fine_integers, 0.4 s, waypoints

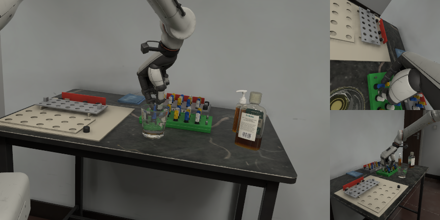R 672 -412 814, -3 -20 -98, 90 41 -12, 2, tips 21 48 177, 23 80 178, 9 62 99, -14 58 88, -30 57 79. Base. Camera -288 -203 1078, 93 -24 -27, -22 -97 9
67233,-41217,81394,16347,25756,-2857,175,2077,4778,17654,2281,7954,17789,892,6213,9878,-1412,5807,8824,-3016,5701,7945,0,0,0

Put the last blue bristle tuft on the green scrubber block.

66627,-40960,81034,15743,24478,-2515,0,2142,5084,17658,2305,7683,17700,890,6187,9929,-1429,5839,8812,-2958,5695,7926,0,0,0
